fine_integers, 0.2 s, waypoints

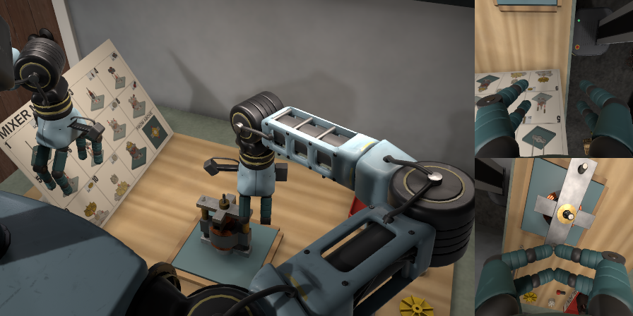R 458 -143 146, 0 0 -100, 96 28 0, 1, tips 19 -9 108, 19 8 108, -19 6 108, -19 -7 107. L 391 193 215, 1 0 -100, -100 6 -1, 74, tips 18 45 131, 19 -45 131, -19 -45 131, -19 45 131. Base. Camera -116 -324 780, 72 27 -64, 34 -94 -1
45817,-14299,14575,-18900,-25066,-37,93,1852,-870,10840,1857,844,10822,-1857,639,10757,-1857,-654,10738,39127,19308,21499,-21580,22816,-115,7420,1841,4519,13096,1857,-4521,13100,-1857,-4502,13097,-1857,4512,13104,0,0,0

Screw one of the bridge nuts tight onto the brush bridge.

44662,-14206,14427,-25754,-18018,3,0,1852,-768,10750,1857,539,10614,-1857,433,10606,-1857,-457,10580,39128,19320,21498,-21581,22816,-116,7459,1820,4558,13054,1857,-4549,13096,-1857,-4503,13091,-1857,4511,13107,-17,-18,2
